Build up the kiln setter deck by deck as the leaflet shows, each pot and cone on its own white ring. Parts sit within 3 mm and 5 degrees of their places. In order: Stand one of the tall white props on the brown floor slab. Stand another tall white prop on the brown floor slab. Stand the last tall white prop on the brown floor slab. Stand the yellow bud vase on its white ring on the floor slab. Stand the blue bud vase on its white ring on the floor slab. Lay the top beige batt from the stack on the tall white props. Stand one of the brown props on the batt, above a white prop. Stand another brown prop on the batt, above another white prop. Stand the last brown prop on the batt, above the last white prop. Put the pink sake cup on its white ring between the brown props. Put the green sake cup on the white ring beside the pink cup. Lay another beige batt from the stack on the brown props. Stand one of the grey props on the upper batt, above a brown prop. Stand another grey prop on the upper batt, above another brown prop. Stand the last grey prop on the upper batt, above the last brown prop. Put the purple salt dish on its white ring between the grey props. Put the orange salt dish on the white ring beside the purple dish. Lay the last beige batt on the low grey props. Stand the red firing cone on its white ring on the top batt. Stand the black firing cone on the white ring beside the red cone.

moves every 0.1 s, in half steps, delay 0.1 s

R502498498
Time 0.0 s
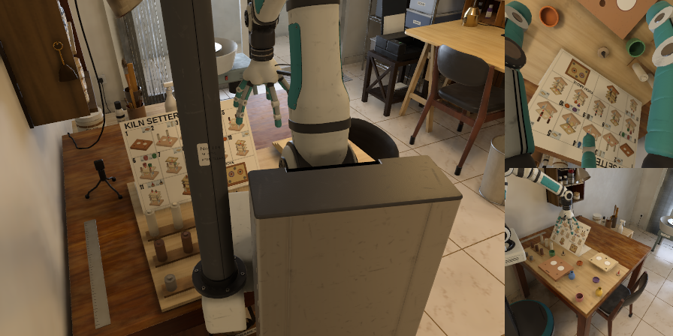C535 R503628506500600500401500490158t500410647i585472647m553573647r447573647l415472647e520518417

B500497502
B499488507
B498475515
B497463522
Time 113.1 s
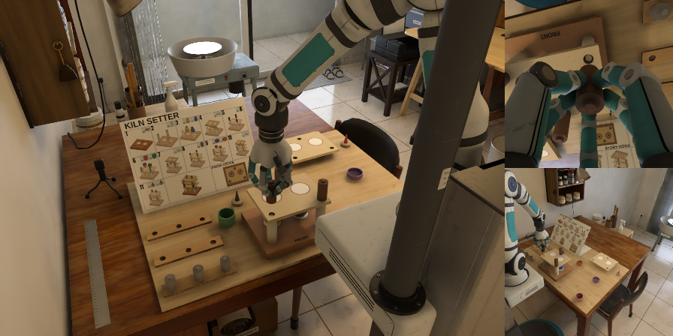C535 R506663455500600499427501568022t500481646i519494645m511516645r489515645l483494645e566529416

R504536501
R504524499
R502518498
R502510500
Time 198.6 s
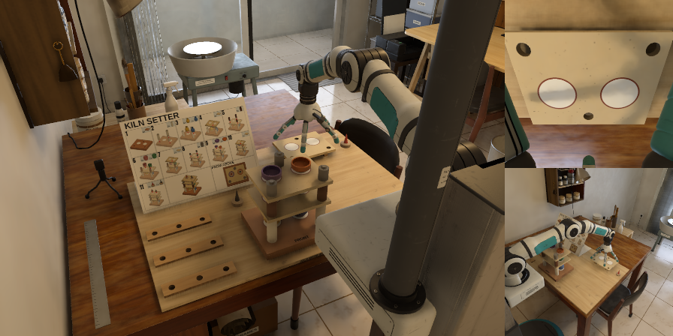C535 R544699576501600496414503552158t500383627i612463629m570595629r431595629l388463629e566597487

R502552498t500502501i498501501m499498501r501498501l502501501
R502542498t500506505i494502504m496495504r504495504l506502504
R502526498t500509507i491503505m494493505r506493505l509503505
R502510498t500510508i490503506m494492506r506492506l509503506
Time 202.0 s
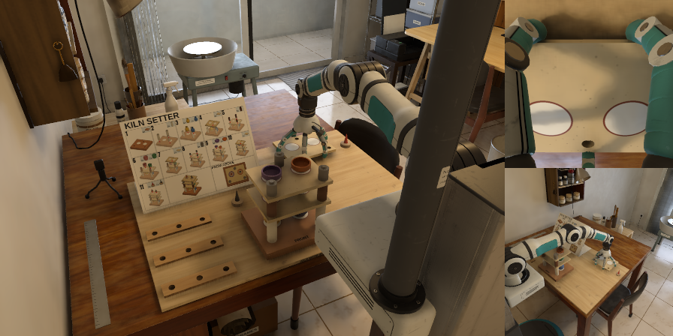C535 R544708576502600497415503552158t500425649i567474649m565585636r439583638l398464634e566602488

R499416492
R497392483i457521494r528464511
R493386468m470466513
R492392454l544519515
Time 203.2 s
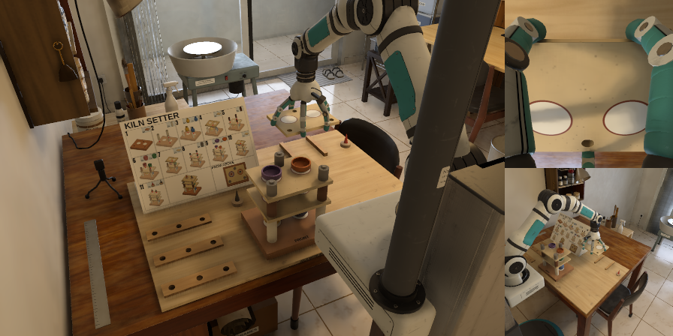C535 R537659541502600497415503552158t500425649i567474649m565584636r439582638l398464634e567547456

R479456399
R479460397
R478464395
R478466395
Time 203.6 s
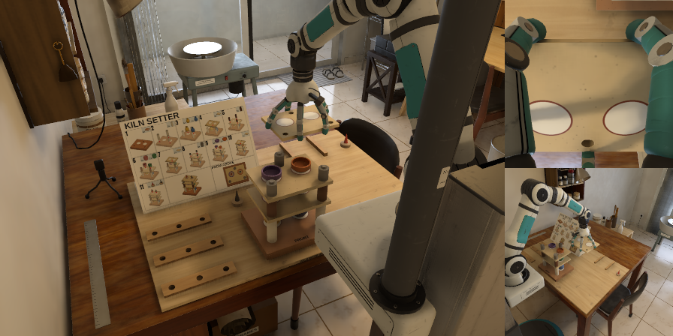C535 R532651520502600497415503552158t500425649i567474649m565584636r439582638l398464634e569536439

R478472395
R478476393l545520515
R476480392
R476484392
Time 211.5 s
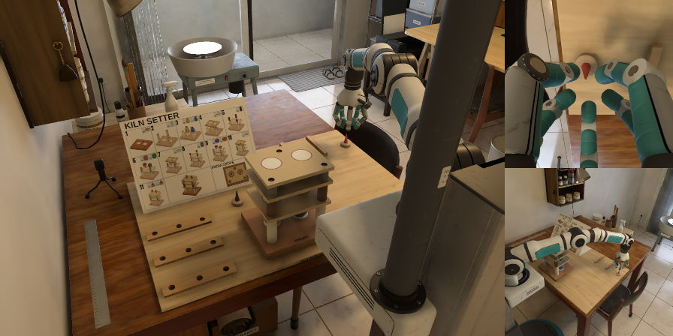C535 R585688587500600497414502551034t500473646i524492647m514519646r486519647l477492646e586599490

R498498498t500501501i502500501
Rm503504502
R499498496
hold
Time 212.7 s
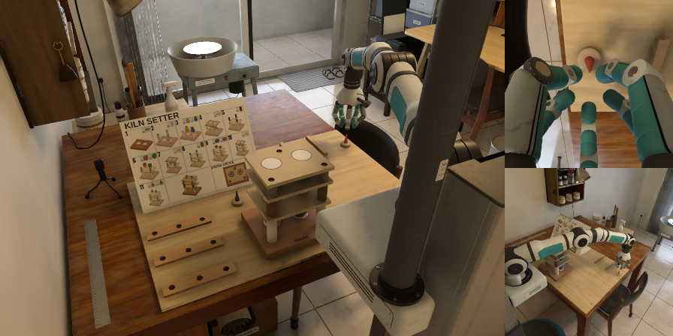C535 R585688590500600497414502551034t500475647i524493647m514520647r485520646l477493646e586599492

hold
hold
R500528498502500500500
R498556498506500501500
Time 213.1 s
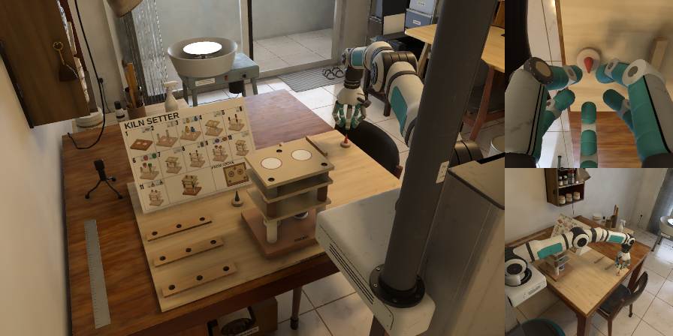C535 R585688590500600498414502551034t500475647i524493647m514520647r485520646l477493646e586600492

R499572496
R500566498t500502500i498500500m499499500r501499500l501500500
R500552498t500506500i494501500m497496500r503496500l504501500
R500532498t500509500i491503500m495493500r505493500l508502500
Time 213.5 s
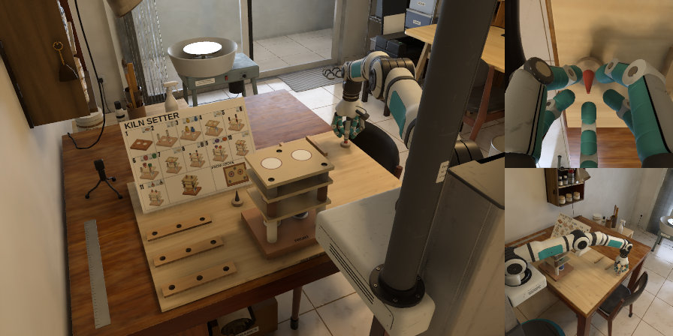C535 R585703590500600499414500551032t500476647i523493647m514520647r486520646l477493646e586607493

R500512498t500510500i489504500m494491500r506492500l510503500
Rt500506500i494502499m497495500r503496500l509503500
Rt500505500i494502499m496495500r503495500l505502500
Rt500504498i493502497m496495497r503495497l505502497
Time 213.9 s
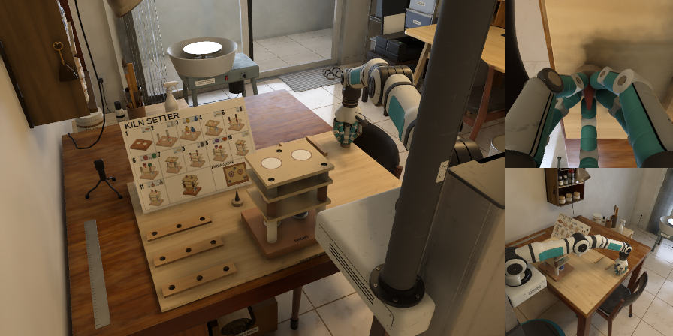C535 R585706590500600500414500551014t500486647i513496647m509512647r491513647l487495647e586609493

Rt500511493i483505490m490486490r510487490l514505490
Rt500515490i479507485m488483485r512484486l519506486
Rt500513492i482506488m490485488r511486489l516505489
Ri482506488l516505490
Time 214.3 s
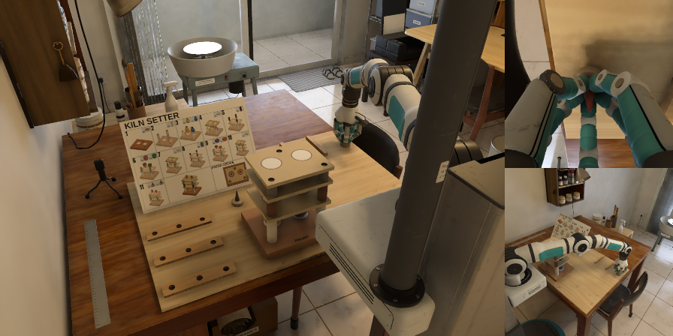C535 R585706590500600500414500551007t500489646i511497646m507510646r492509645l489496645e586609493

Rt500513492i480506486m489484487r511485488l517506488
Rr512485488
R499494496
R497474491
R491450484
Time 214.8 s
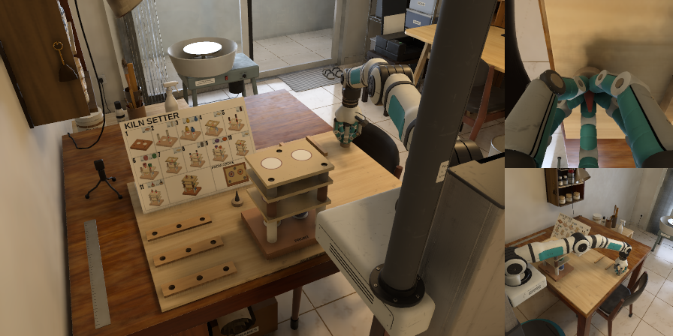C535 R584704589500600500414500551007t500489646i511497646m507510646r492509645l489496645e586606493

R479432466t500514491i478506485m488483486r512484487l518507487
R466426448
R459424434t500515490i477507483m487482485r513484486l519507486
R453428429m487481484r514483486l520507486
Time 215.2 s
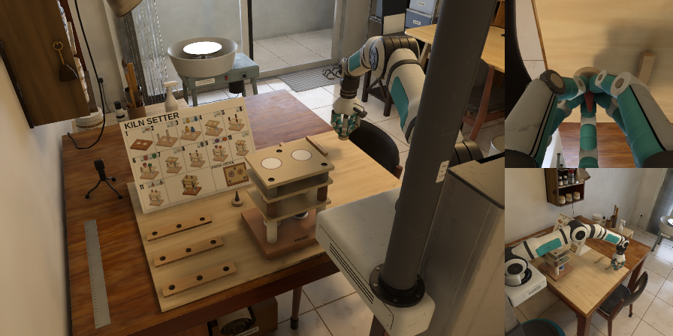C535 R578689580500600500414500551007t500489645i511497646m507510646r492509645l489496645e583582487

R452434425t500516490i476507483
R450438422i476507482r514482485l521507485
R449440420
R446442422
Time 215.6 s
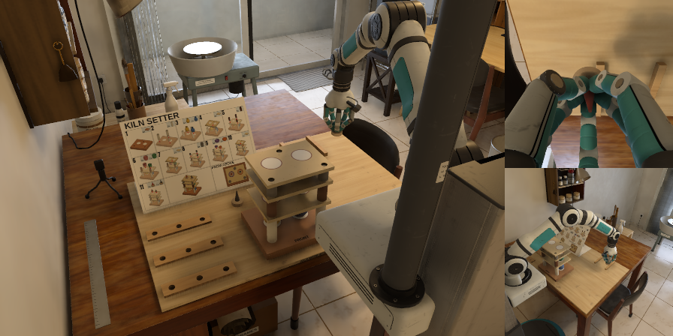C535 R567676564500600501414500551007t500489645i511497646m507510646r493509645l489496645e578562476

R449442420r514483485l520507486
R449444420
R447446420
R447448420
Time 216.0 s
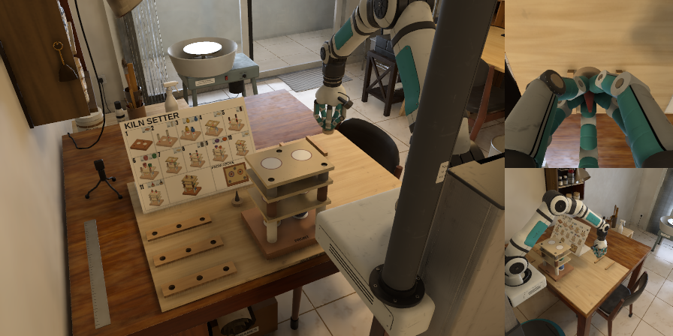C535 R556665547500600501414500551007t500489645i511497646m507510646r493509645l489496645e575547462

R447448418
R447448418t500515491i476506483r513483486l519507487
R447450418
R447450418
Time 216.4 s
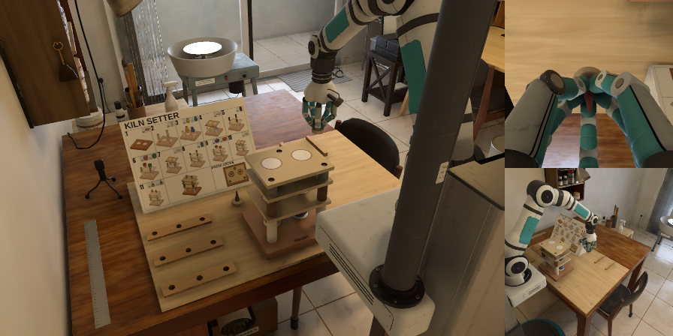C535 R544654529500600501414500551007t500489646i510497646m507510646r492509645l489496645e573537447

R447452418m487482485r513484486
R445452418
R445452418t500514491i477506484m488482486r513485488l518506488
R447454418
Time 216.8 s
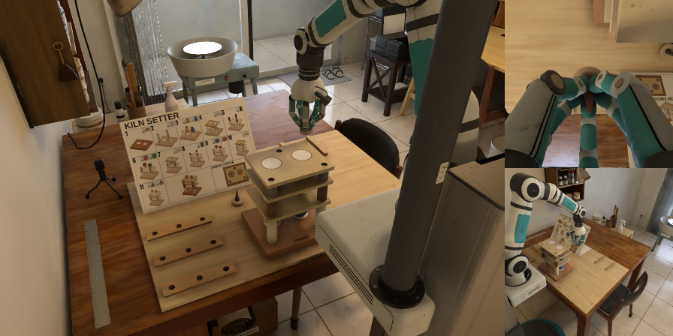C535 R532644512500600501414500551007t500489646i510497646m507510646r493510645l489496645e573531433

R447454418
R447456416
R446456416
R446458416m488483487r512485488l517506489
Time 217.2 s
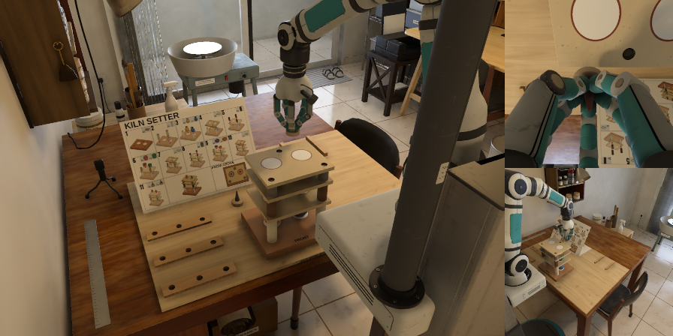C535 R520635494500600501414500551007t500489646i510497646m507510646r493510645l489496645e576528420

R446458416
R449462418
R457472432
R468484450t500513492i478505484m489483487
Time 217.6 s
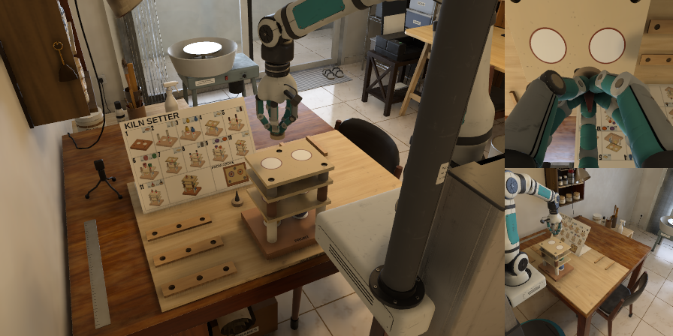C535 R509628477500600501414500551007t500489646i510497646m507510646r492510645l489496645e579526413

R482492473r512486488l516506489
hold
Ri478505485m489484487
hold
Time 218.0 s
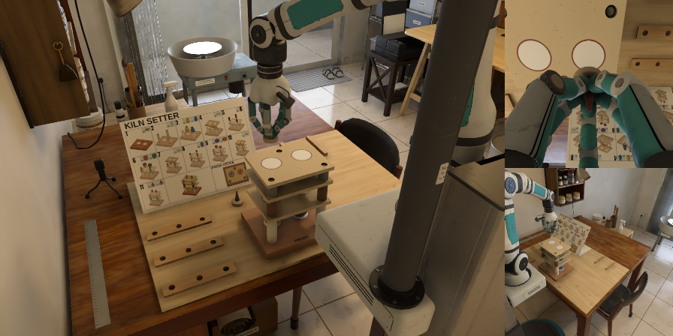C535 R507627473500600500414500551007t500489646i510497646m507510646r493510645l489496645e579526412

hold
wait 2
R504498501
hold
hold
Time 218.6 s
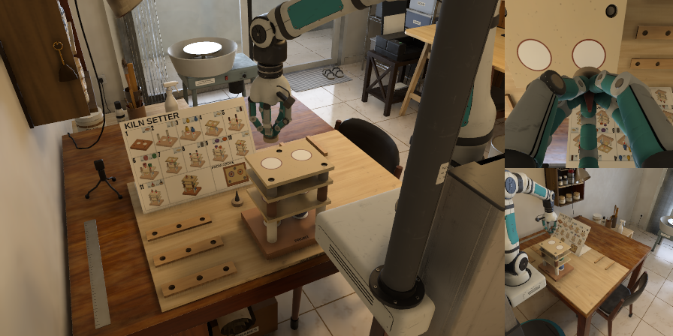C535 R507627474500600500414500551007t500489646i510497646m507510646r493510645l489496645e579526412

hold
R504522499
R505544497498500502500
R505562497
R504564499498500502500
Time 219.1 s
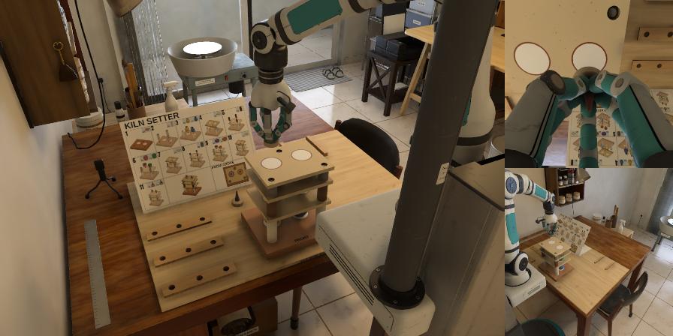C535 R507634473500600499414500551007t500489646i510497646m507510646r493510645l489496645e576527414

R504554499498500502500
R502538500
R502524498
R504516499t500510494i483504489m492487491r509489492l512504493
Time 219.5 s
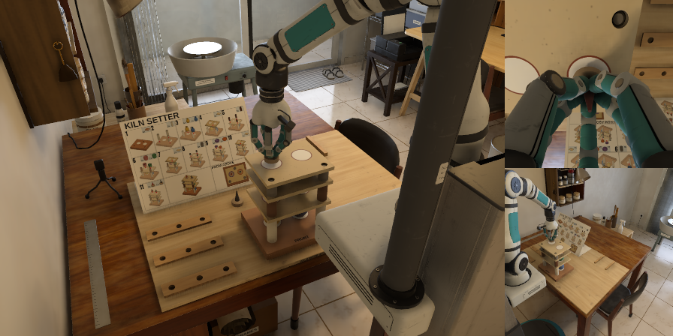C535 R507644473499600498414501551007t500489646i510497646m507510646r493510645l489496645e573528418

Rt500503498i494501497m497496497r503496498l504501498
R502498498t500499500i501500500m500501500r500501500l499500500
hold
Rm500500499r500500499
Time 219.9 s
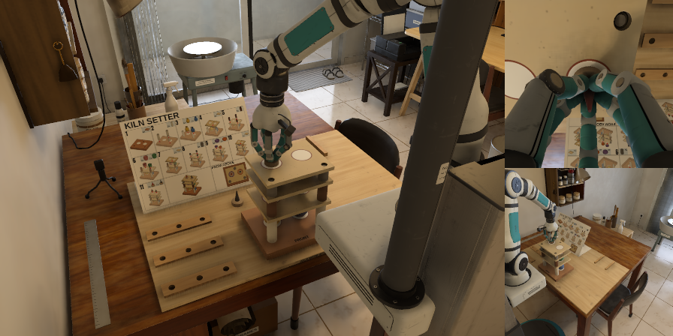C535 R507646473499600498414500551011t500487646i512496646m508511646r491511646l487496646e572528418

Rt500499499i500500499m501500499r500500499l499500499
Rt500497500i502499500m502502500r498502500l497499500
Rt500492500i508497500m504506500r496506500l493498500
Ri508497500r495507501l493498501
Ri505498501m503504501r497504501l496499501
Rt500499501r500501501
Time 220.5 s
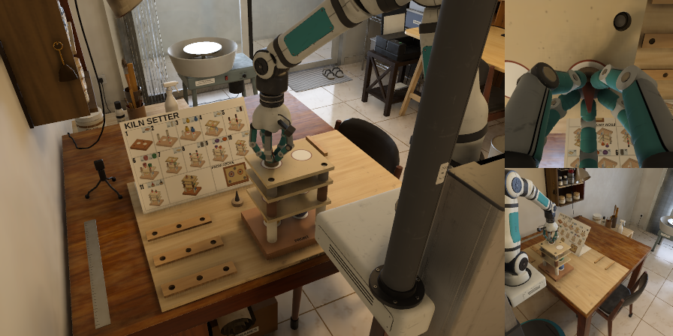C535 R507646473499600498414500551025t500480646i519494646m511516646r487517646l481494646e572528418

hold
hold
R502468500t500498500i502500500m501501500r499501500l498499500
R499440504500502500500t500495500i504499500m502503500r498503500l496498500
R486430520502510500500t500496500
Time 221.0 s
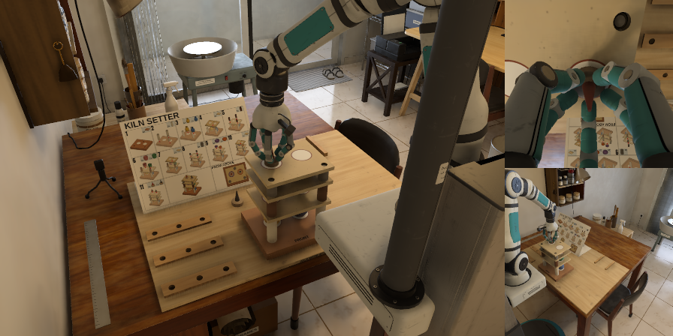C535 R507642473499600498414500551027t500478647i521493647m513518647r487517647l480493646e575527416

R469442539500520500500
R451478561500528498500
R441518571500530498500r499501500
R441548573502532500500
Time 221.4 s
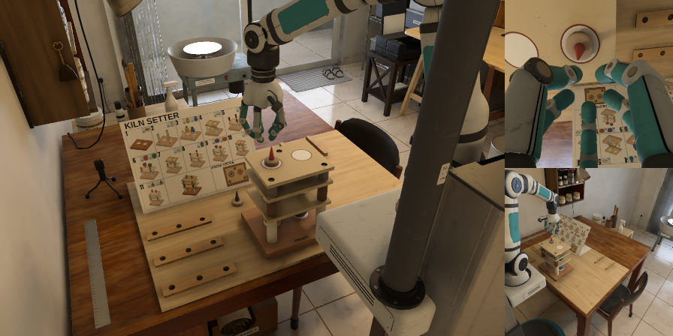C535 R499633483499600498423501564033t500475647i524492647m514520647r486519647l477492646e566530424

R446558568502534500500
R448564564502534500500
R451568559502532500500
R459578550504526501500
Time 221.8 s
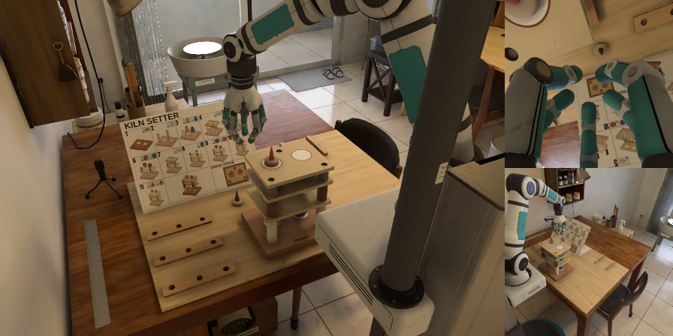C535 R487646498500600499441501581034t500475647i524492647m515520647r485520647l476492646e552540438

R467586541504520501500
R482594521
R495602507502504502500
R502604498
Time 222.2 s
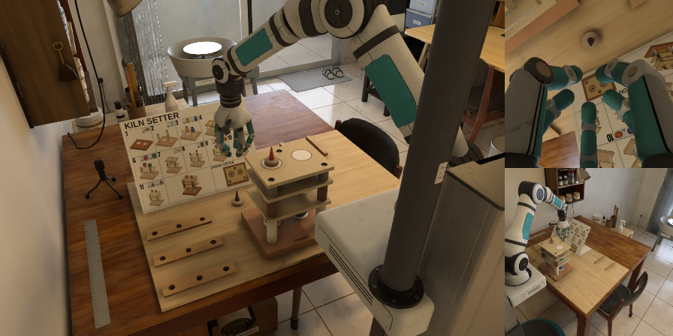C535 R480665505501600500452501587034t500475647i524492647m515520647r485520647l476492646e543550447

R505600497
R505580497
R502558498
R502530498
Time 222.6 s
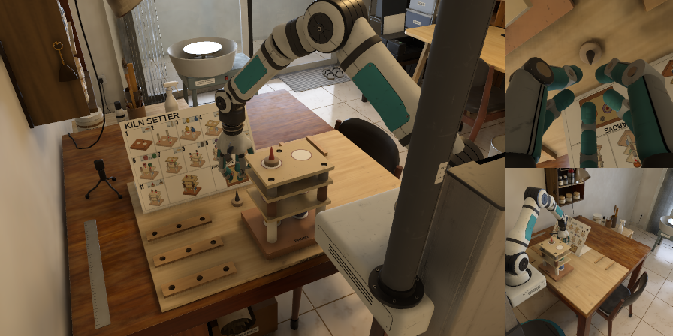C535 R480685505500600500452500588034t500475647i524492647m515520647r485520647l476492646e538557451

hold
hold
hold
R500528500
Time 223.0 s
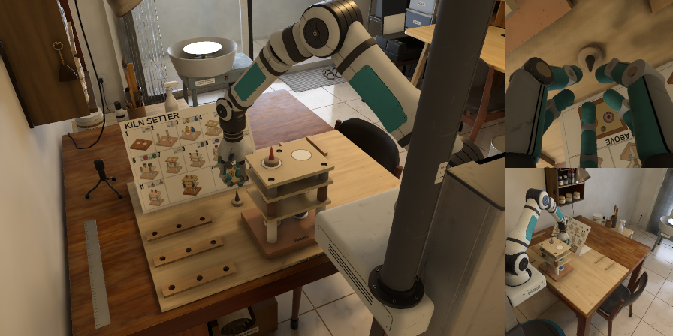C535 R480688505500600500452500588034t500475647i524492647m515520647r485520647l476492646e537558452

R498556500
R498570498
R500564500500500500500t500502500i497501500m499498500r501499500l501501500
R504548499t500506500i494502500m497495500r503496500l504502500
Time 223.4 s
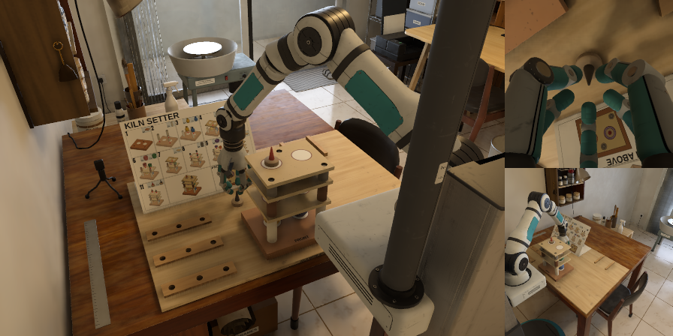C535 R480699505500600500452500588034t500475647i524492647m515520647r485520647l476492646e533566456

R504530499t500509500i491503500m495493500r505493500l508503500
R502512498t500510500i490503499m494491500r507491500l510503500
Rt500506500i494502499m496495500r503495500l510503500
Rt500505500i495502500m496495500r504495500l505502500
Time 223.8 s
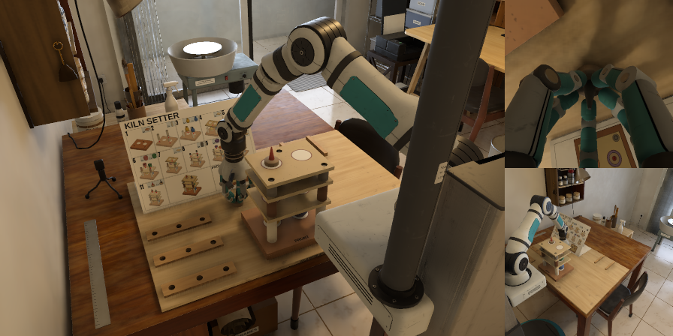C535 R480705505500600500452500588015t500485647i514495647m510513647r490513647l484495647e532569457

Rt500504498i495502497m496495497r504495497l505502497
Rt500511494i485505491m490487491r510487491l513504491
Rt500516490i479507485m487481484r513482485l520506485
Rt500511493i485505490m490487489r509487490l514504491
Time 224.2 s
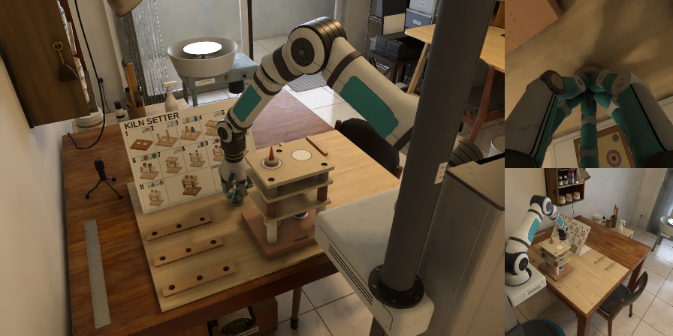C535 R480705505500600500452500588008t500489646i511497646m507510647r493510646l489496645e532569457

Rt500508495i489503493m493490492r507491493l510503494
Rm493490493r506491494l509503495
Rr507490493l510503494
R502494500t500509495i487504492m492489492l511503493
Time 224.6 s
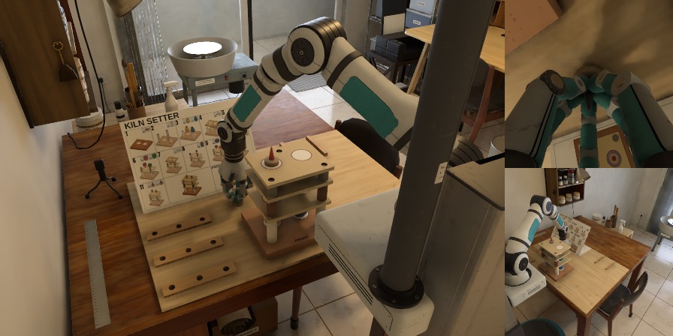C535 R480705505500600500452500588008t500489646i511496646m507510646r493510646l489496645e532569457

R502476500
R502452498
R502434498r508489492
R502428498
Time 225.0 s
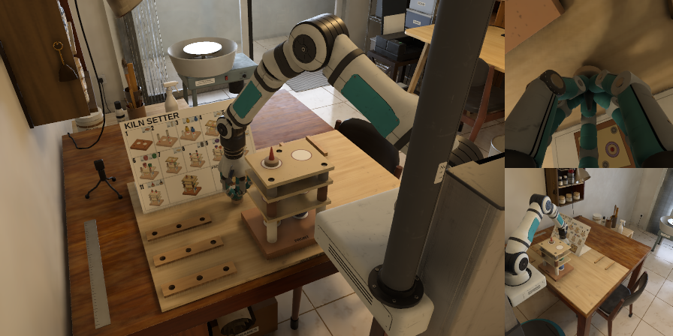C535 R480699505500600500452500588008t500489646i511496646m507510646r493510646l489496645e534563454

R502426498
R502424498
R504416499
R509406497
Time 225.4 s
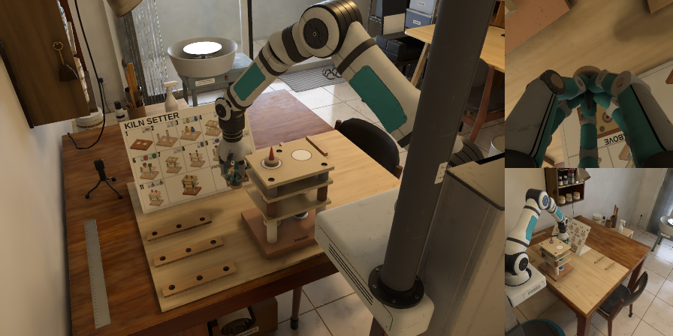C535 R480683505500600500452500588008t500489646i511496646m507510646r493510646l489496645e539555450

R517400493t500510494i486504492m491488491l512503493
R526398488
R535400484t500512493i484505490m490486489r509487490l514504491
R544406479t500513492i482506488m489484488r510485489l516505490
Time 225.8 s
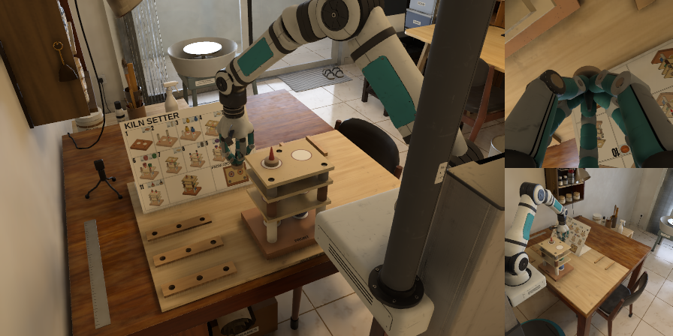C535 R484662503500600500452500588007t500489646i511497646m507510646r493510646l489496645e548544442

R557414475t500514491i482506487m489484487r511485487l517505489
R566422471r511485488
R575432466
R581440463
